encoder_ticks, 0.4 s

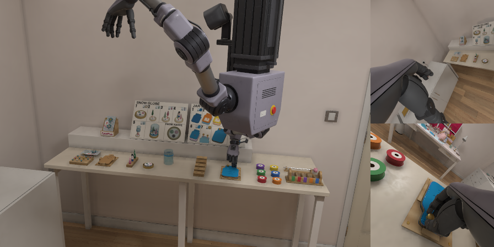R joints 15 29 58 55 -103 -134, 344 -452 894, 0 -1 -100, -47 88 0, 10, tips 15 34 124, 22 59 125, 5 60 125, -11 40 65, -27 38 59. L joints 25 136 69 -43 93 166, 293 484 1753, 0 0 -100, -100 0 0, 96, tips 15 12 123, 26 -105 124, 5 -106 125, -16 -106 122, -40 -102 103. Torso joints 754. Base. Camera -720 1244 1783, 64 -71 -29, -74 -67 2
2221,2379,2703,2672,878,525,10,15,34,124,22,59,125,5,60,125,-11,40,65,-27,38,59,2328,3593,2835,1559,3104,3933,96,15,12,123,26,-105,124,5,-106,125,-16,-106,122,-40,-102,103,754,0,0,2048

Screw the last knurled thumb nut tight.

2033,2483,2885,2929,1176,955,0,18,57,115,20,47,120,5,48,119,-11,40,61,-27,38,55,2328,3593,2835,1559,3104,3932,96,15,12,123,26,-105,124,5,-106,125,-16,-106,122,-40,-102,103,754,0,0,2048
